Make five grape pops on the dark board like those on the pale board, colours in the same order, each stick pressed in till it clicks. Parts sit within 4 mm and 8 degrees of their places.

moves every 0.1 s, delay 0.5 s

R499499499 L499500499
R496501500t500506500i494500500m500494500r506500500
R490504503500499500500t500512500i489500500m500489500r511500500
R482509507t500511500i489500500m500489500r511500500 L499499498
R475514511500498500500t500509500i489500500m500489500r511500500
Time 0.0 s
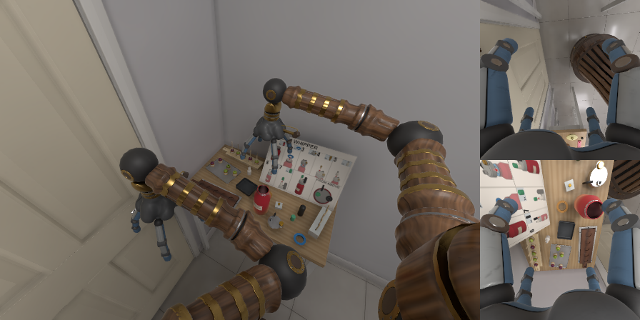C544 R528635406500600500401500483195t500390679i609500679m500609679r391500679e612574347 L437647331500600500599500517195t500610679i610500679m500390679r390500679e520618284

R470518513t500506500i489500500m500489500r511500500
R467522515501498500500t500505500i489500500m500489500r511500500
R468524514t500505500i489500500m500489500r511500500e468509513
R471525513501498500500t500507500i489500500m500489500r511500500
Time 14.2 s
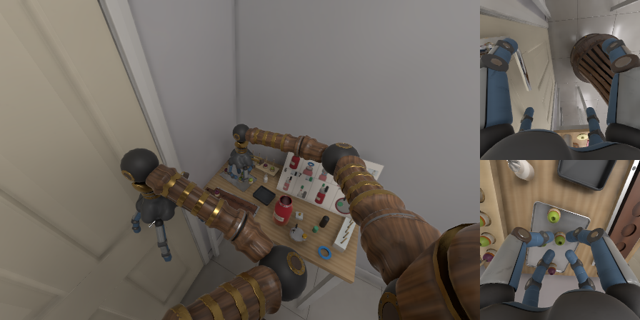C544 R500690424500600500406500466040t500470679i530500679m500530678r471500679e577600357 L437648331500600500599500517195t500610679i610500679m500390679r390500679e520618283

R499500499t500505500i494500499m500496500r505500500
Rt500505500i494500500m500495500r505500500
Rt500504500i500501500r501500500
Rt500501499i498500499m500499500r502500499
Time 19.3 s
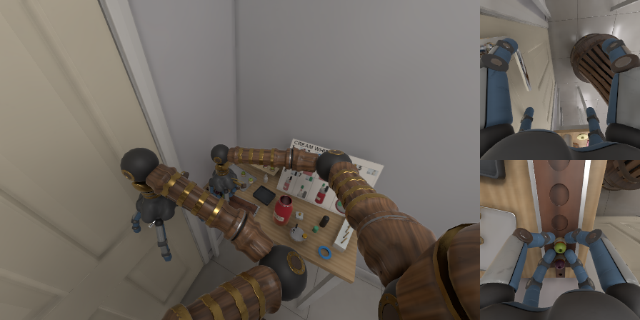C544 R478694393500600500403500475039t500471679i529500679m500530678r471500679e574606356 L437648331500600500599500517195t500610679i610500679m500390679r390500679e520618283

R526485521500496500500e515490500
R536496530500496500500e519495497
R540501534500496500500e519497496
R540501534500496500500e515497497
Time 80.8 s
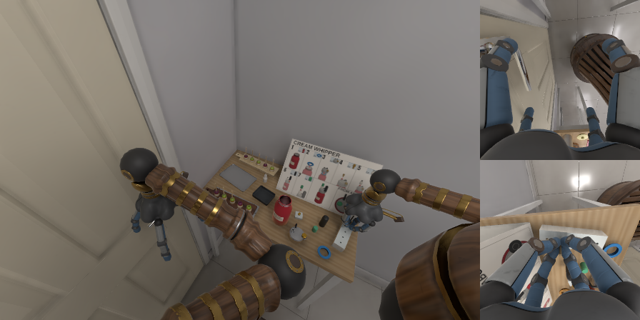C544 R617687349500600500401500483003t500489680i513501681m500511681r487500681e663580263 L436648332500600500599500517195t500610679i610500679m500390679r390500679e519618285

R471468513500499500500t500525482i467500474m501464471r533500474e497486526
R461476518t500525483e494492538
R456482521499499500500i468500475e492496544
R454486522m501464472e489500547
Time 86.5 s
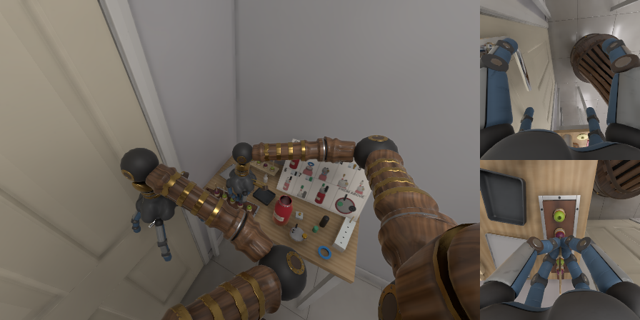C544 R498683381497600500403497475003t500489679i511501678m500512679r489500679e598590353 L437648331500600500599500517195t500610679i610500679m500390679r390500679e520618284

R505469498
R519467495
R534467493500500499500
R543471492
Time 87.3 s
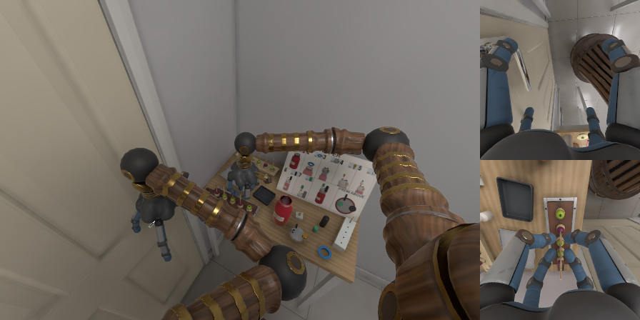C544 R504667380497600501403497475030t500475679i524500679m500525679r475500679e608579349 L437648331500600500599500517195t500610679i610500679m500390679r390500679e520618283

R550489490499500499500
R551493489e535492465
R551497489
R551502489
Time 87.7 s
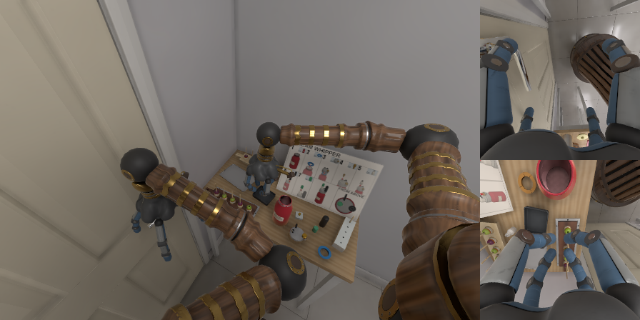C544 R525656377497600501403497475030t500475679i524500679m500525679r475500679e625571337 L437648331500600500599500517195t500610679i610500679m500390679r390500679e519618284

R550507488e528501461
R549509488500500498500e524499462
R549510489e522500461
R549511488e520501461
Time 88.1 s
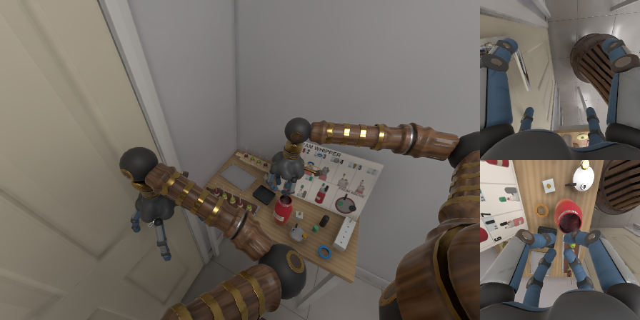C544 R547652372497600501403498475030t500475679i524500679m500525679r475500679e641568320 L437648331500600500599500517195t500610679i610500679m500390679r390500679e519618284

R549512488
R549513487
R548514487500500499500
R548515488e510503465
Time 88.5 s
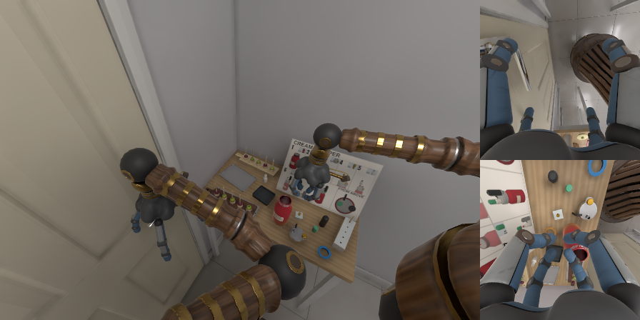C544 R569656367498600501403498475030t500475679i524500679m500525679r475500679e653568302 L436648331500600500599500517195t500610679i610500679m500390679r390500679e519618284

R547516488e507502469
R545516489500500499500
R542516489
R533515490
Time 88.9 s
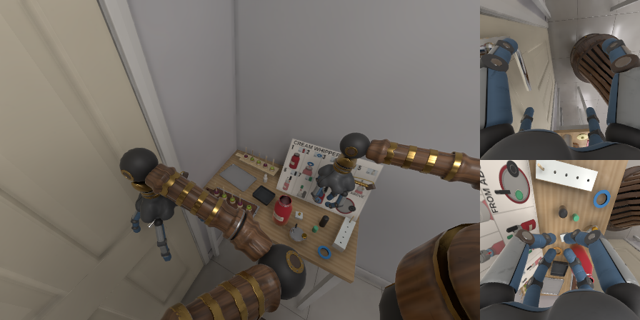C544 R591662362498600501403499475030t500475679i524500679m500525679r475500679e660570283 L436648332500600500599500517195t500610679i610500679m500390679r390500679e519618285

R524513492500500499500
R515509496
R507506498
hold
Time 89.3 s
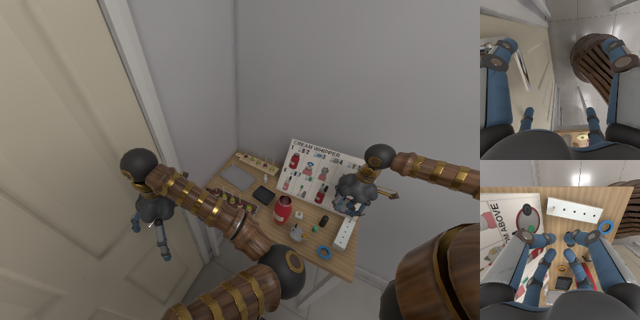C544 R612670357499600500403499474030t500475679i524500679m500525679r475500679e663572268 L436648332500600500599500517195t500610679i610500679m500390679r390500679e519618285

R499500499
hold
hold
R499507498t500503500i498500500m500497500r503500500
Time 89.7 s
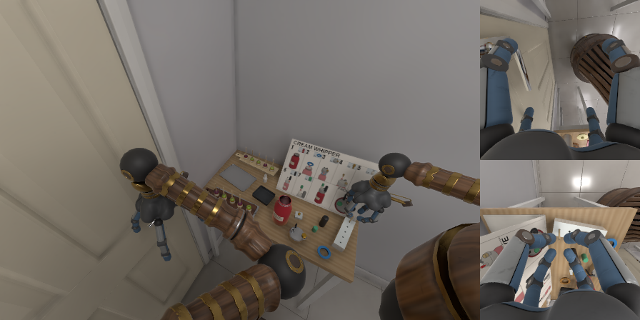C544 R622675355499600500403499474030t500475679i524500679m500525679r475500679e663574264 L436648332500600500599500517195t500610679i610500679m500390679r390500679e519618285

R499515498t500505500i496500500m500495500r505500500e499508504
R499519499t500505500i496500500m500494500r505500500
R500519499t500506500i495500500m500494500r505500500
R499515498t500505500i495500500m500494500r505500500
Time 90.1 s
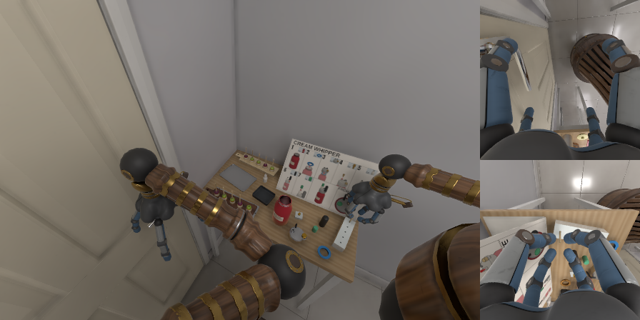C544 R622676355500600500403500474030t500475679i524500679m500525679r475500679e663574264 L436648332500600500599500517195t500610679i610500679m500390679r390500679e519618285

R499510498t500506500i495500500m500494500r506500500
Rt500506500i495500500m500494500r506500500
R500500499t500506500i495500500m500494500r506500500
R500499499t500506499i495500500m500493499r506500499
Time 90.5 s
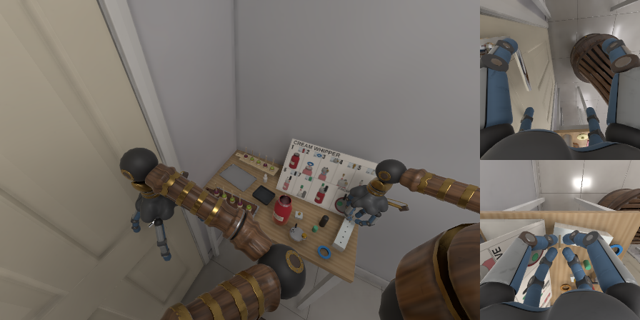C544 R622684355500600500403499474019t500481679i520500679m500519679r480500679e663579265 L436648332500600500599500517195t500610679i610500679m500390679r390500679e519618285

Rt500506499i494500500m500493499r507500499
Rt500502499i494500499m500497499r507500499
Ri493500499r501500499
R499498499t500508495i489500493m500487493r510500494
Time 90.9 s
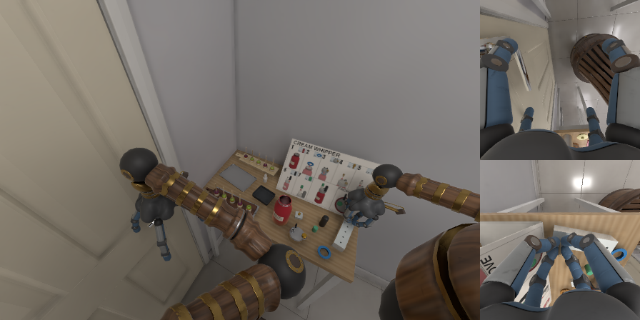C544 R622687354500600500403500474005t500488680i515500679m500513680r486500680e662581265 L436648332500600500599500517195t500610679i610500679m500390679r390500679e519618285

R499493499t500517490i477500485m500475484r522500485
R499485499t500520488i475500482m500470480r528500481
R499475499i476500483
R496467500r526500482
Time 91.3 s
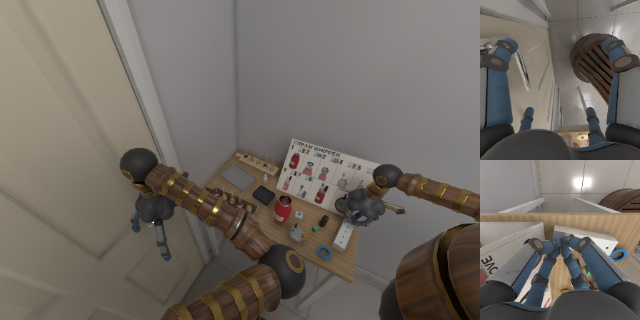C544 R622687354500600500403500474002t500489680i512500681m500511681r490500680e663581265 L436648332500600500599500517195t500610679i610500679m500390679r390500679e519618285

R482466505i477500484e499482513
R466470510t500521486i474500481m499468477r529500479e497483526
R456477515t500523484i471500478m499465474r532500476e494493535
R451484517t500525482i468500475m499462470r535500472e491501541
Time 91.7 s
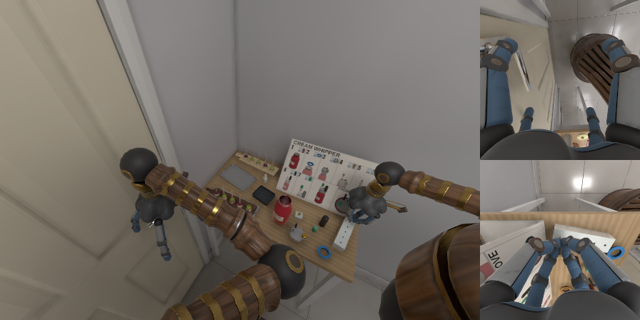C544 R622681354500600500403500474000t500492679i509500679m500509680r491500679e663577264 L436648332500600500599500517195t500610679i610500679m500390679r390500679e519618285

R450488517e489502543
R450490516500500500500t500520487i475500482m499469478r528500479e487501544
R449489516r529500479
R449490516t500523485i471500479m499465474r532500476
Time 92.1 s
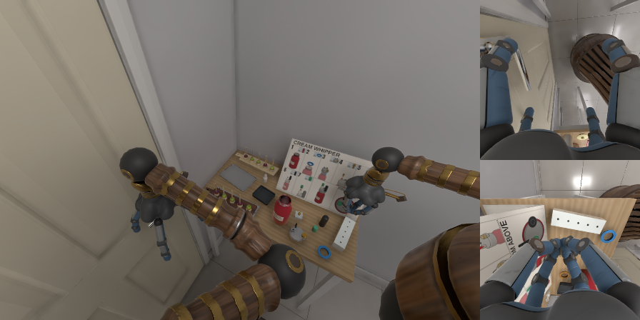C544 R610668359500600500403500474000t500492679i509500678m500509680r491500679e662571273 L436648332500600500599500517195t500610679i610500679m500390679r390500679e519618285

R449489516t500518489i478500485m499471480r526500482
R449490516e476502545
R449489516e474500544
R449489515m498471480e471500543
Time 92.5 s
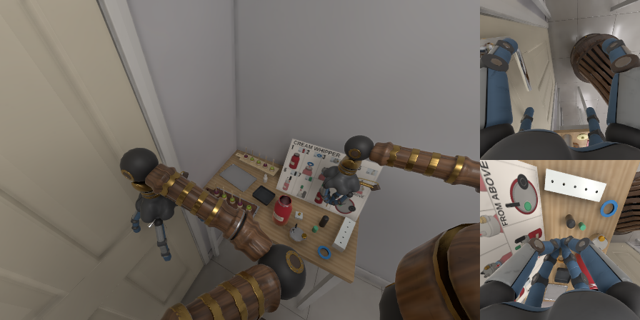C544 R588663367500600500403500475000t500492679i509500678m500510680r491500678e656570293 L436648332500600500599500517195t500610679i610500679m500390679r390500679e519618284

R448491512e471501540
R447494509e468502539
R447500505e466506537
R447505501e465510534
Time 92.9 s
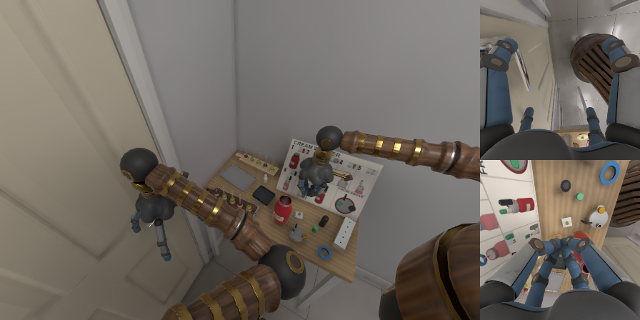C544 R566659375500600500403500475000t500492679i509500679m500510680r491500679e646571313 L436648331500600500599500517195t500610679i610500679m500390679r390500679e519618284

R448511495t499520487i477500484m498469478r527500481e464515531
R449514492t499519488i478500486m498471480r526500482e465513528
R452518490t499519488
R456517490t499520487i477500484m498469478r527500480
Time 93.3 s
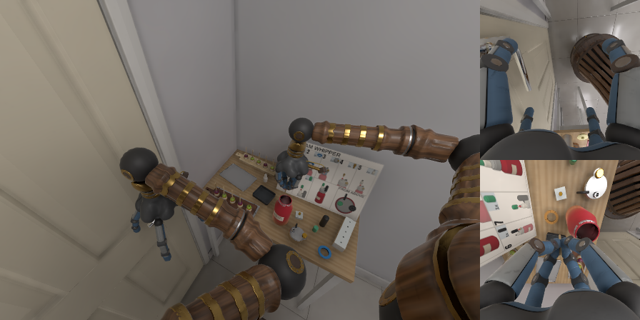C544 R543657380501600500403500475000t500492679i509500679m500510680r491500679e632571330 L437647331500600500599500517195t500610679i610500679m500390679r390500679e519618284

R465516491t499522485i473500481m498466475r530500478
R474515493t499520487i477500484m498469478r527500481
R485511495t499522485i474500481m498466474r530500477
R493507497t499519488i479500486m498471480r526500482e493504503
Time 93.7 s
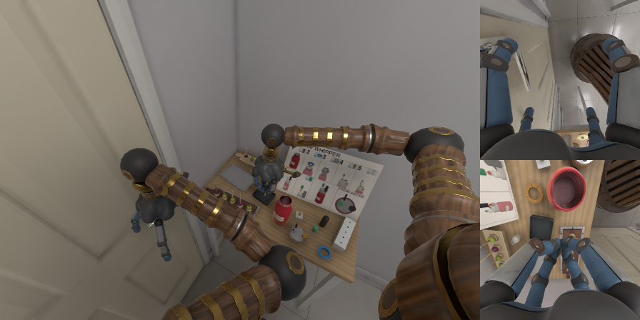C544 R521664378501600500403500475000t500492679i509500679m500510680r491500679e617577343 L437648331500600500599500517195t500610679i610500679m500390679r390500679e520618284

R497503499t499519488
Rt499519488
Rt499519488
hold
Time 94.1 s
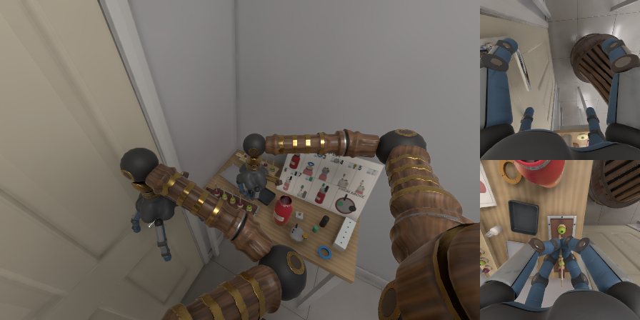C544 R510670375501600500403500474000t500492679i509500678m500509680r491500678e608583349 L437648331500600500599500517195t500610679i610500679m500390679r390500679e520618284

R499500498
R499506498500500501500
R499511499500500502500
R500512499
R500510498500500501500t499519488m497470479
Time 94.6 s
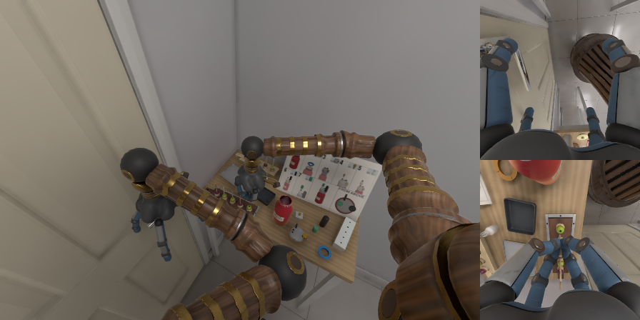C544 R509671376500600500403500474000t500492679i509500679m500510680r491500679e607583349 L437648331500600500599500517195t500610679i610500679m500390679r390500679e520618284

R499508498
R499507499
R499508499t499519488i480500487
R499509499
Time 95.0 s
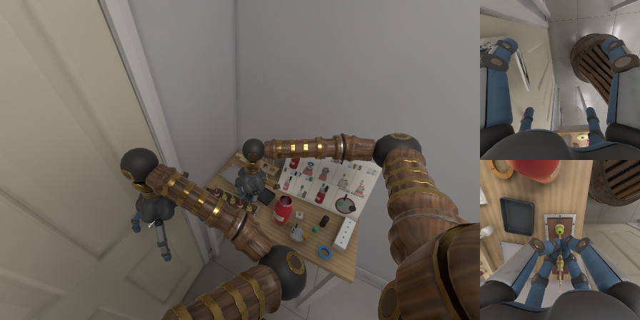C544 R509676376498600500403498474000t500492679i509500679m500510680r491500679e608586348 L437648331500600500599500517195t500610679i610500679m500390679r390500679e520618284

R499508498
R499507498
R499506499
R499505499t499521486i477499485m497467476r529501479e500501500
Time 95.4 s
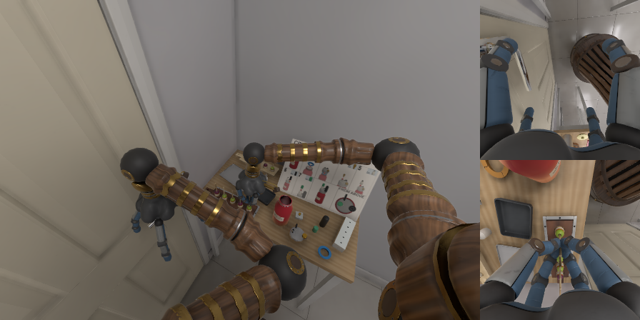C544 R509680376498600500403498474000t500492679i509500679m500510680r491500679e608589347 L437648331500600500599500517195t500610679i610500679m500390679r390500679e520618284

R500505499t499524483i474499481m498464472r532501475
Rt499526482i471499479m498461469r535500472
Rt499526482
Rt499525482
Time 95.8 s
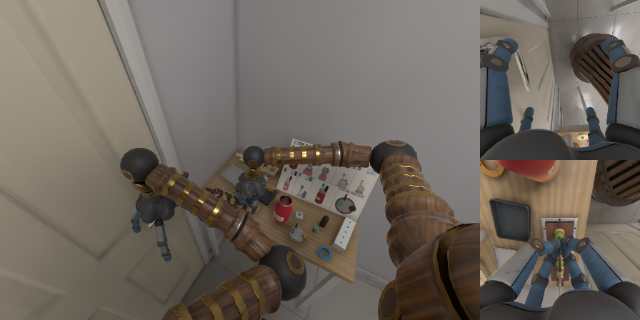C544 R508683375497600500403497474000t500492679i509500679m500509680r491500679e608590347 L437648331500600500599500517195t500610679i610500679m500390679r390500679e520618284

Rt499520487i478500485m498469478r527500481
R500502499t500507497i492500496m499489494r510500495
R500500499t500499500i501500500m500501500r499500500
R499500499t500499500i501500500m500501500
R499500499t500498499i501500499m500501499r499500499
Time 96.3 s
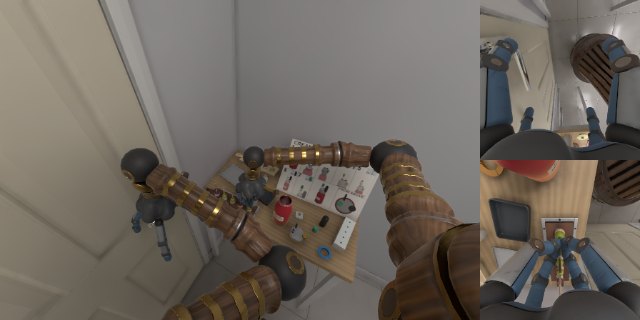C544 R509683376497600500403497474000t500492679i509500678m500509680r492500678e608590348 L437648332500600500599500517195t500610679i610500679m500390679r390500679e520618284

Rt500498499i502500499m500502499r498500499
Rt500494499i505500499m500506499r495500499
R499498499t500487500i513500500m500512499r487500500
R499495499t500485501i516500501m500515500r483500501
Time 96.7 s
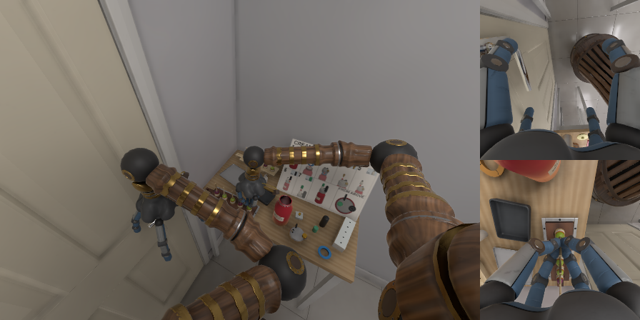C544 R509683376498600500403498474002t500490679i511500679m500511680r489500679e608590348 L437648331500600500599500517195t500610679i610500679m500390679r390500679e520618284

R499490499t500483500i518500501m500517500r481500501
R499484499t500487500i514500501m500514501r486500501
R499476498t500492500
R498467499i504500500e503482502
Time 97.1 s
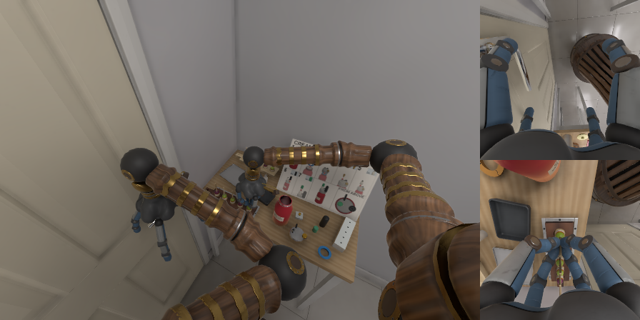C544 R509683375498600500403498474013t500484678i516500678m500516679r485500678e608590347 L437648331500600500599500517195t500610679i610500679m500390679r390500679e520618284

R493458503e496477506
R488453505e492474508
R485457506e487479509
R487466506e489484507
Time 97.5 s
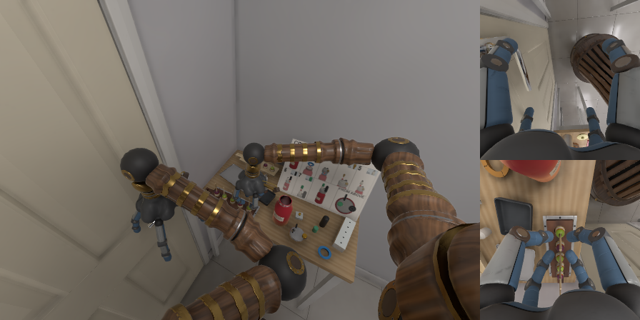C544 R509676375498600500403498474048t500466679i534500679m500533679r466500679e608587348 L437648331500600500599500517195t500610679i610500679m500390679r390500679e520618284

R490478504e492488505
R493487503e493493504
R496495500
hold
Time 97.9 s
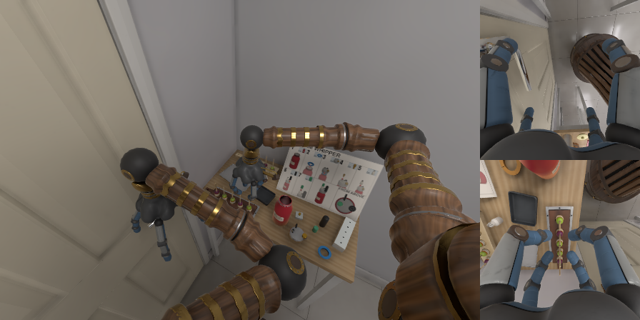C544 R504657378498600500403498474050t500465679i535500679m500535679r465500679e606576351 L437648331500600500599500517195t500610679i610500679m500390679r390500679e520618284

R499499499
hold
hold
hold
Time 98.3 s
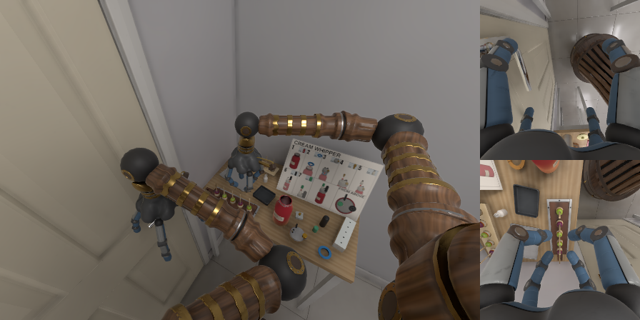C544 R502650379498600500403498474050t500465679i535500679m500535679r465500679e603572352 L437647331500600500599500517195t500610679i610500679m500390679r390500679e520618284

hold
hold
hold
hold
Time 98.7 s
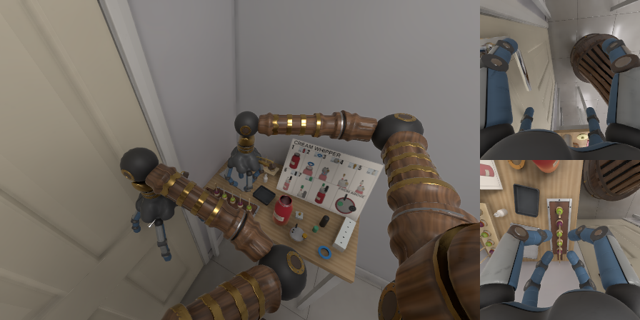C544 R502650379498600500403498474050t500465679i535500679m500535679r465500679e603572352 L437647331500600500599500517195t500610679i610500679m500390679r390500679e520618284

hold
hold
hold
hold
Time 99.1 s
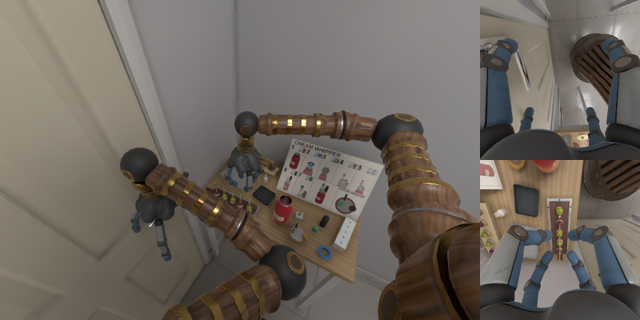C544 R502650379498600500403498474050t500465679i535500679m500535679r465500679e603572352 L437647331500600500599500517195t500610679i610500679m500390679r390500679e520618284

done
